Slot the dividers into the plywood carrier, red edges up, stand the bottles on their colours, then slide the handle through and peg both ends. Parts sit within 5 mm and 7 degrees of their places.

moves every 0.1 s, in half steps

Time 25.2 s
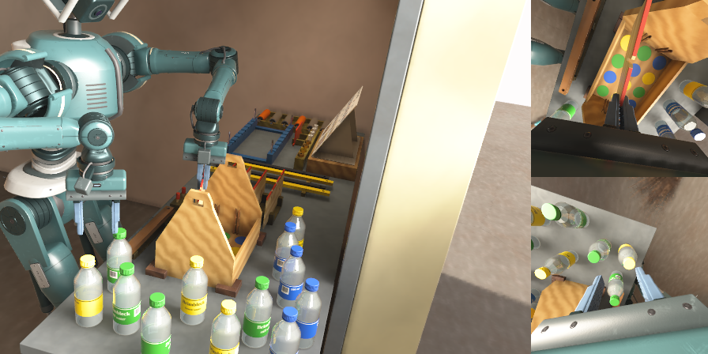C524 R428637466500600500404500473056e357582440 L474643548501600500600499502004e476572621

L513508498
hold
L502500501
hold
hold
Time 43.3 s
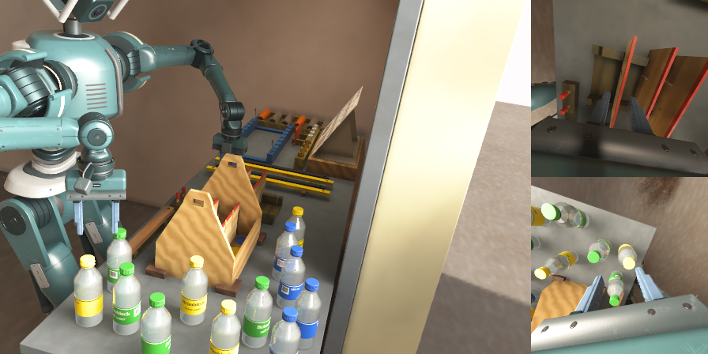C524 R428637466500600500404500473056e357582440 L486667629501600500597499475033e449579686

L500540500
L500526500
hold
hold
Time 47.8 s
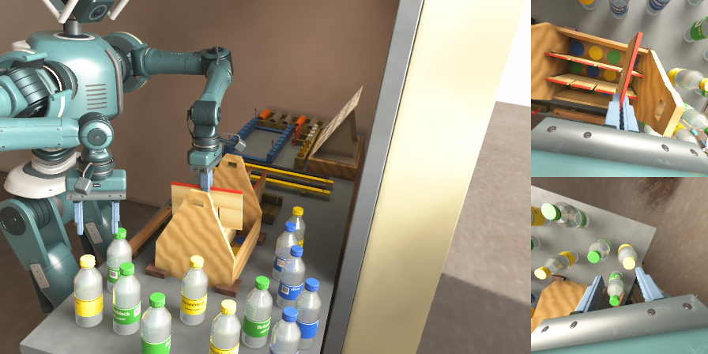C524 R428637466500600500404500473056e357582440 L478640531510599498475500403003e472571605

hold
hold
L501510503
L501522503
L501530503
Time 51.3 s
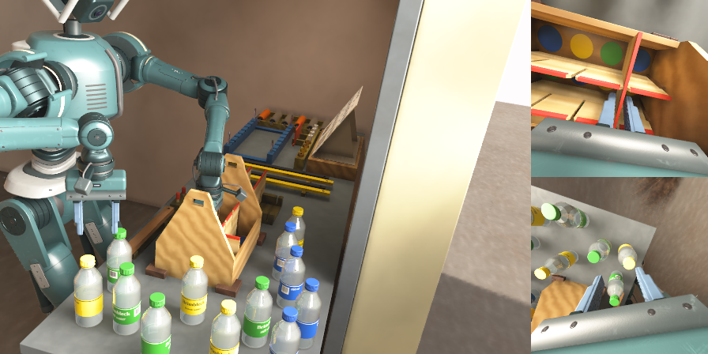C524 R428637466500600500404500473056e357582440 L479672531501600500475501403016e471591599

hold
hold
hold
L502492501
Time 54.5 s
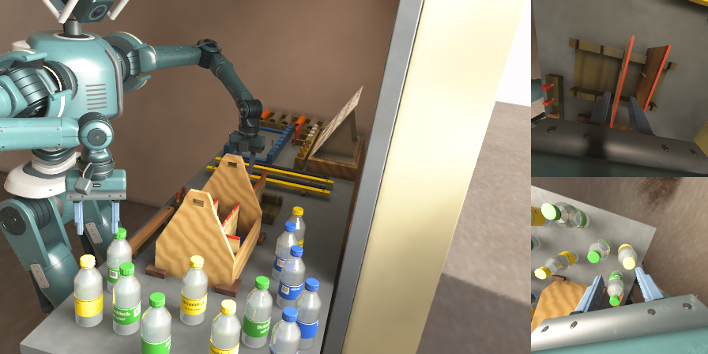C524 R428637466500600500404500473056e357582440 L500661625501600500597499474032e457577679

hold
hold
hold
hold
L500510500
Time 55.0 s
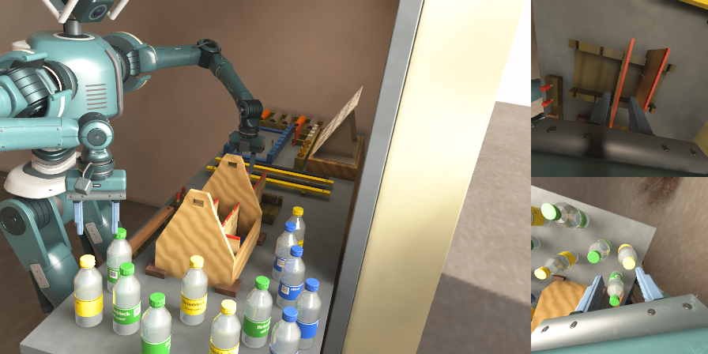C524 R428637466500600500404500473056e357582440 L500661626501600500597499475032e457577679

L500522500
L498536499e511508488
L498546499e511510488
L500540500
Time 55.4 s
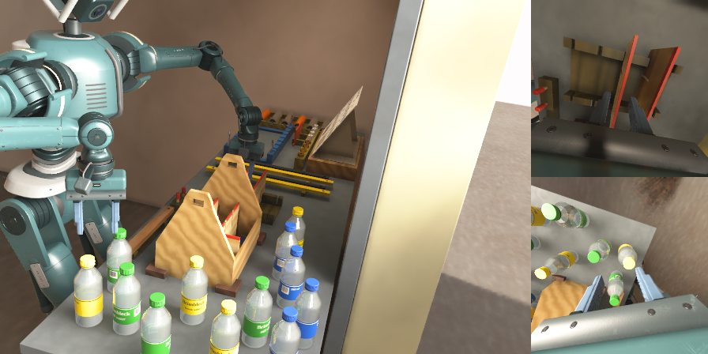C524 R428637466500600500404500473056e357582440 L500668626501600500597499475032e458579677

L500526500
L500512500
hold
hold
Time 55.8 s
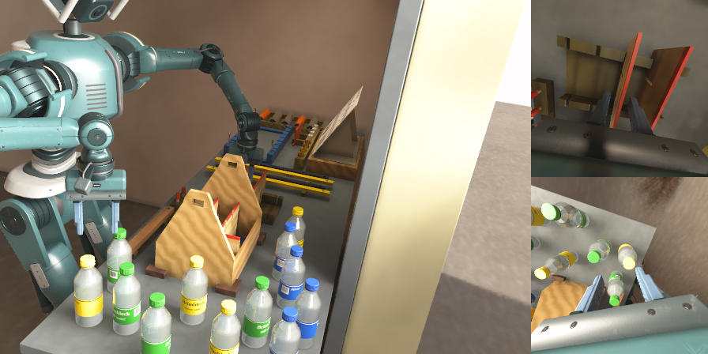C524 R428637466500600500404500473056e357582440 L500672626501600500597499475032e459580676

hold
L500498500500500500468
hold
hold
hold
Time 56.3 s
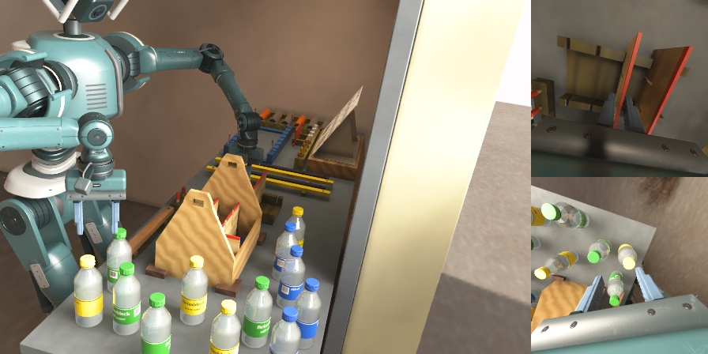C524 R428637466500600500404500473056e357582440 L500672626501600500597499475011e459580676

hold
hold
L500494500
L500480500
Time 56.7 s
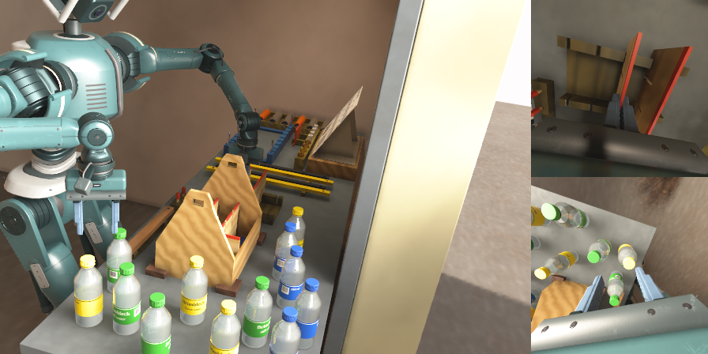C524 R428637466500600500404500473056e357582440 L500671626501600500597499475003e459580677

L501454498
L501426498500502500500
L498406490500512500500
L493398478503526499500
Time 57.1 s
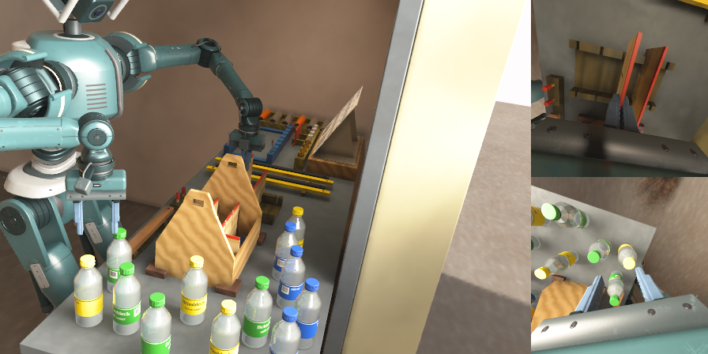C524 R428637466500600500404500473056e357582440 L500657625501600500596499471003e456575680

L491398466503534499500e498456495
L488400455503536499500
L485402451503538499500
L485404447502538501500
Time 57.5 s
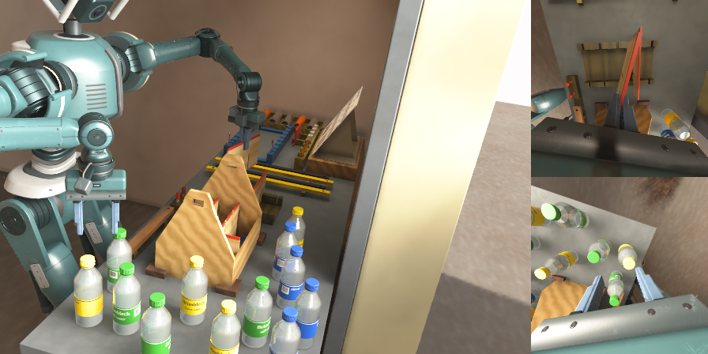C524 R428637466500600500404500473056e357582440 L497635616503600502585498447003e457567677

L487406443502538501500
L484408440503538499500
L483414434501538498500e515452456
L482420427501538498500
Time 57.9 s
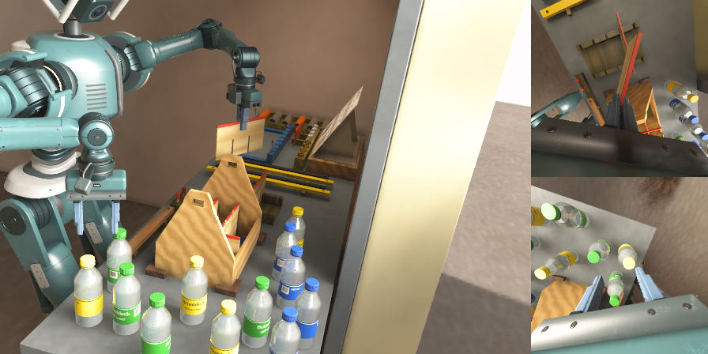C524 R428637466500600500404500473056e357582440 L494615603504600502566499425003e460558669

L481434417501538498500
L479448407501536498500
L477472399501536498500
L477498395501538498500e525484414
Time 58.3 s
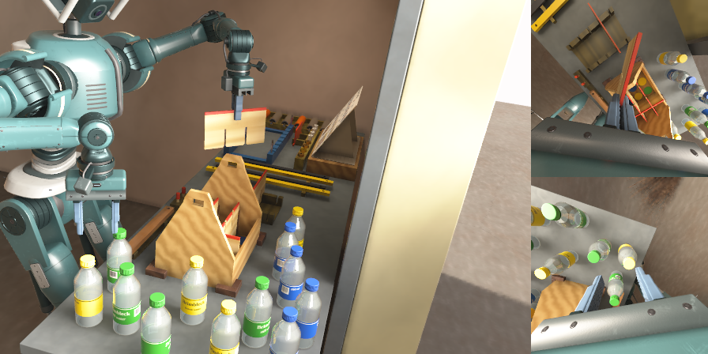C524 R428637466500600500404500473056e357582440 L489604584507600503543500410003e465551654

L477524397500538500500e525496414
L481544404498538499500
L483560412499538497500
L486574420499538497500
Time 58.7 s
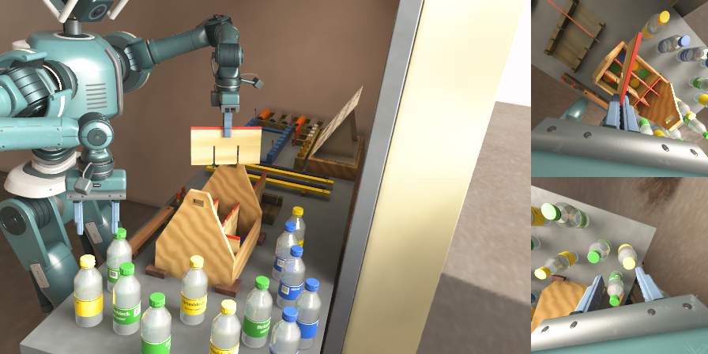C524 R428637466500600500404500473056e357582440 L485612563508600502515500401003e470552635

L485584431499538497500
L488592442499536497500
L491588457499534497500
L494578469499530497500e507536470
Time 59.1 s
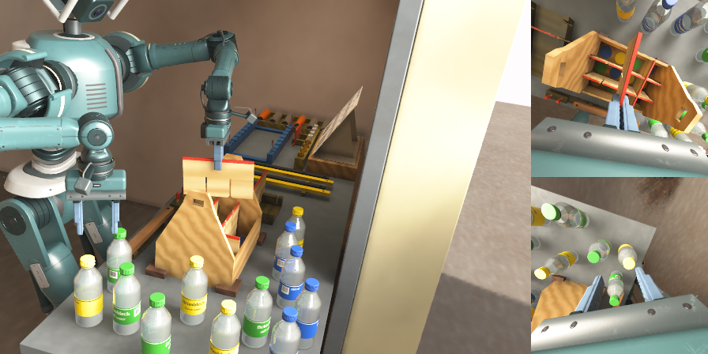C524 R428637466500600500404500473056e357582440 L483631550510600500487501401003e474563623

L497560480498522499500
L498540490498514499500
L500520496500508500500
L498508499
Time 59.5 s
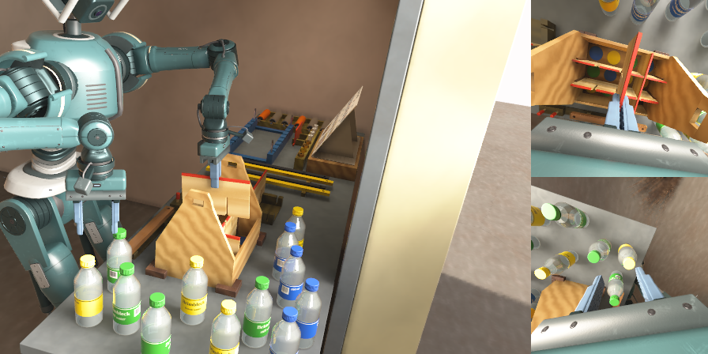C524 R428637466500600500404500473056e357582440 L482641547510599498475500403003e475567620

hold
hold
hold
L502508501
L502520501500498500500
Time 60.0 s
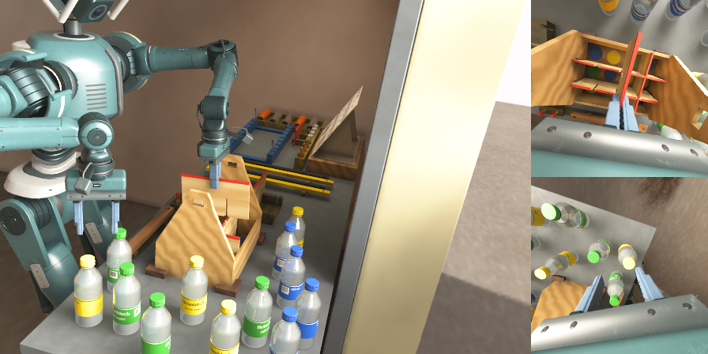C524 R428637466500600500404500473056e357582440 L482641547510599498475501403003e475568620

L500528500
L500532500
L500534500498500499500
L500536500
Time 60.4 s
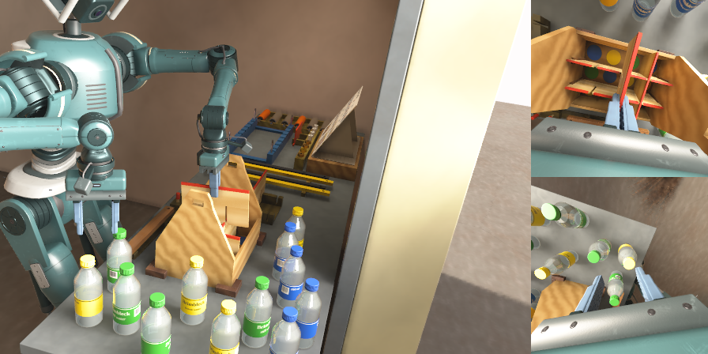C524 R428637466500600500404500473056e357582440 L482648547510599498476500403003e475571619

L500532500
L499526502
L495520502
L492514502
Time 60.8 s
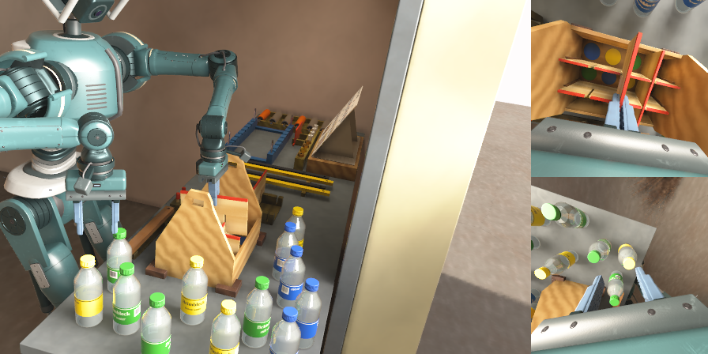C524 R428637466500600500404500473056e357582440 L482654547510599497476500403003e476575618

L497510501503500506500
L505510498504500514500
L508514498502500513500
L508516498501500507500
